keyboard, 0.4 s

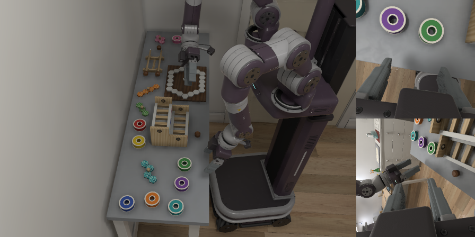R 45 873 971, -1 48 -88, -30 84 46, 40. L 110 1019 694, -42 91 3, 5 -1 100, 78. Base. Camera 1106, 0 75 66, 100 0 0

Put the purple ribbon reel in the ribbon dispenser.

R> s1 L> s1 B 24 91 -7.6
